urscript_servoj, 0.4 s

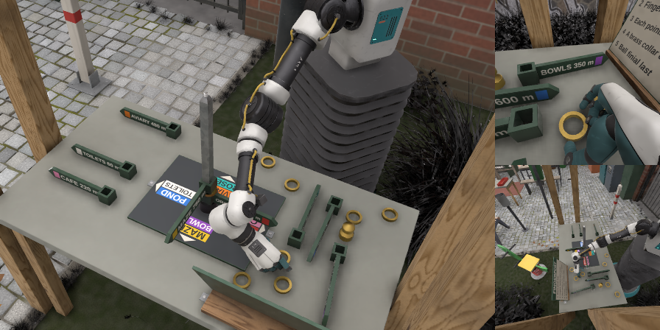R joints 22 46 45 94 -72 -43, 418 -483 8, -9 55 -83, 99 16 0, 37, tips 15 11 114, 15 83 115, 6 43 74, -10 40 66, -22 39 60. Torso joints 344. Base. Camera 1027 -925 1187, -60 31 -73, 42 91 4
servoj([0.3824, 0.8002, 0.7892, 1.6392, -1.2526, -0.7491])
rq_move(155)
set_thumb([0.015, 0.011, 0.114])
set_index([0.015, 0.083, 0.115])
set_middle([0.006, 0.043, 0.074])
set_ring([-0.010, 0.040, 0.066])
set_little([-0.022, 0.039, 0.060])
set_torso([0.344])
set_base([0.000, 0.000, 0.0000])

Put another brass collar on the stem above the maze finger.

servoj([0.3793, 0.7811, 0.7763, 1.6320, -1.2379, -0.7663])
rq_move(154)
set_thumb([0.014, 0.010, 0.115])
set_middle([0.006, 0.043, 0.075])
set_ring([-0.011, 0.040, 0.066])
set_little([-0.021, 0.039, 0.059])
set_base([0.000, 0.000, -0.0002])
